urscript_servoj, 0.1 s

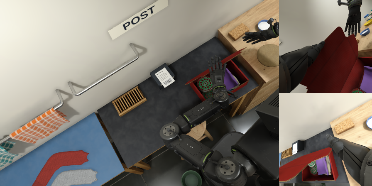R joints 83 97 -109 101 137 -40 40, 418 -395 244, 10 93 -36, 66 -33 -68, 25, tips 47 87 62, 23 121 81, 4 129 85, -15 122 82, -34 104 70. L joints 63 14 -98 114 -11 -62 78, 433 -163 243, 47 -34 -81, -57 58 -58, 24, tips 47 -87 63, 22 -119 83, 4 -129 85, -15 -122 82, -33 -103 72. Torso joints 819. Base. Camera 138 340 1502, 38 -10 -92, -67 -72 -19
servoj([1.4537, 1.6901, -1.8959, 1.7580, 2.3846, -0.6984, 0.6975]) # right
rq_move(177) # right
set_thumb([0.047, 0.087, 0.062]) # right
set_index([0.023, 0.121, 0.081]) # right
set_middle([0.004, 0.129, 0.085]) # right
set_ring([-0.015, 0.122, 0.082]) # right
set_little([-0.034, 0.104, 0.070]) # right
servoj([1.1012, 0.2361, -1.7151, 1.9817, -0.1925, -1.0853, 1.3690]) # left
rq_move(178) # left
set_thumb([0.047, -0.087, 0.063]) # left
set_index([0.022, -0.119, 0.083]) # left
set_middle([0.004, -0.129, 0.085]) # left
set_ring([-0.015, -0.122, 0.082]) # left
set_little([-0.033, -0.103, 0.072]) # left
set_torso([0.819])
set_base([0.000, 0.000, 0.0000])

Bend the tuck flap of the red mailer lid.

servoj([1.4536, 1.6909, -1.8960, 1.7593, 2.3842, -0.6980, 0.6975]) # right
rq_move(176) # right
set_index([0.022, 0.120, 0.082]) # right
set_ring([-0.015, 0.121, 0.081]) # right
set_little([-0.034, 0.104, 0.071]) # right
servoj([1.1102, 0.2387, -1.7050, 1.9941, -0.1560, -1.0901, 1.3627]) # left
rq_move(177) # left
set_index([0.022, -0.120, 0.082]) # left
